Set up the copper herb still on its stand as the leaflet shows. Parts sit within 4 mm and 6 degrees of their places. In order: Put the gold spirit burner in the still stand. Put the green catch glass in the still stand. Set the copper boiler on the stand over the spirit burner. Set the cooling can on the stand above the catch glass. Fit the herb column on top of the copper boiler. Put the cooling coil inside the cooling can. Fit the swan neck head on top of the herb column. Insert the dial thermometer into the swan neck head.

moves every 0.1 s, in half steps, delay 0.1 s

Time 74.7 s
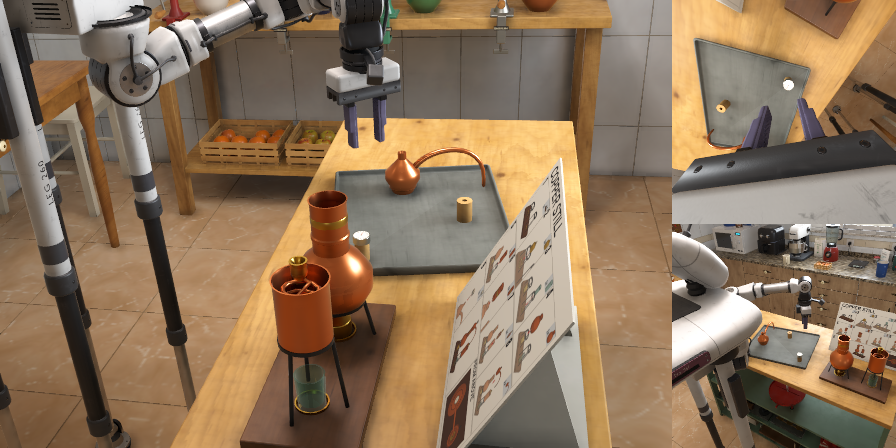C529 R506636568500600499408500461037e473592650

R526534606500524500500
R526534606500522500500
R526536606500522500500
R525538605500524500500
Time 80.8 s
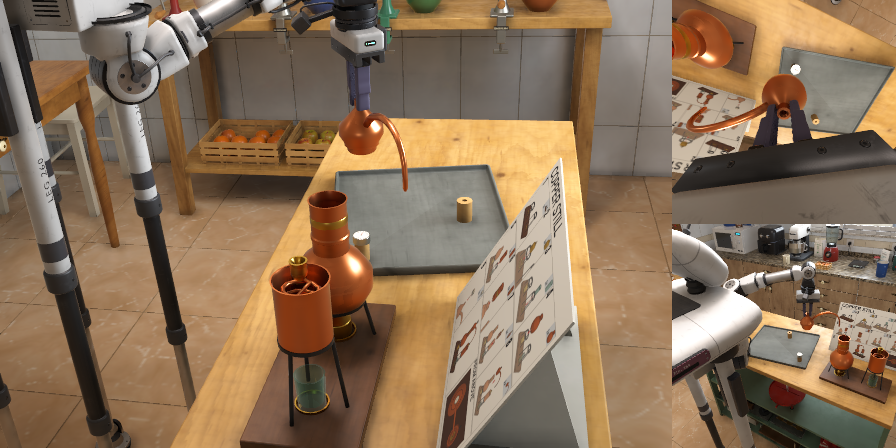C529 R502615554499600500471499596018e477578635

R477464412500540500500
R477466408500538500500
R476468406499538498500
R473472401497534499500
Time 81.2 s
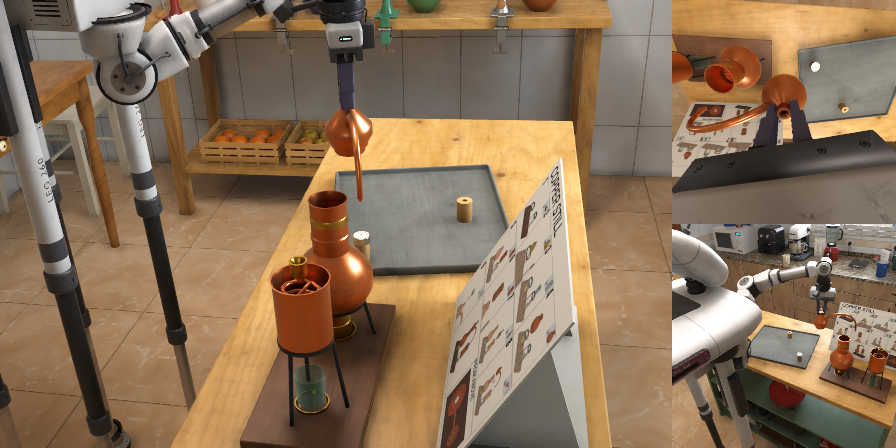C529 R497608535499600501500499600018e481575616

R471478397497530499500
R473496401500520500500
R477512417500512500500
R487522448497506499500
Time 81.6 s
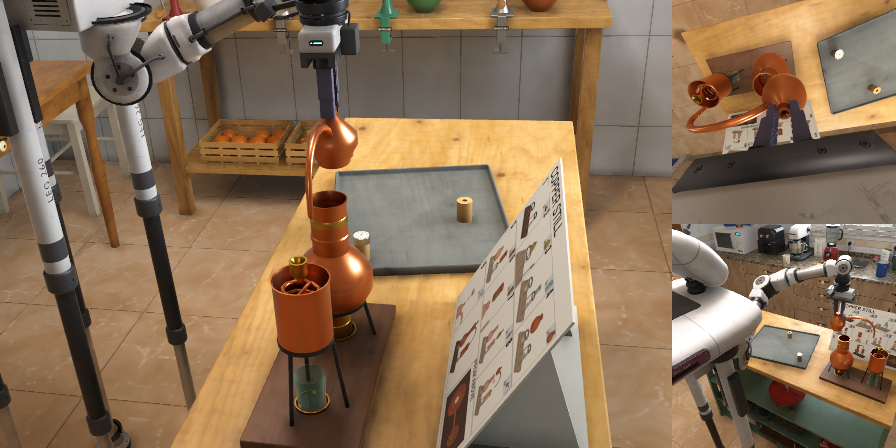C529 R491605514499600501519499598018e481574596

R494522476
R499516494
R499506498500500500500
R500500500
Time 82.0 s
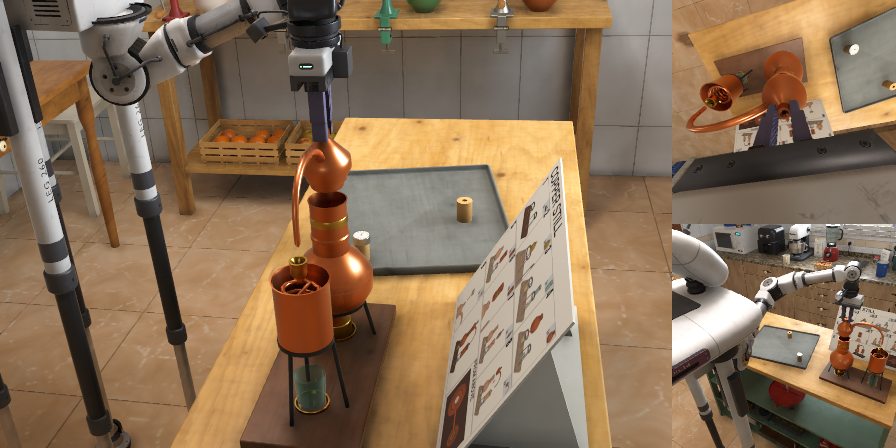C529 R490609509500600500521500598018e482576594

hold
R501498502498500501500
hold
hold
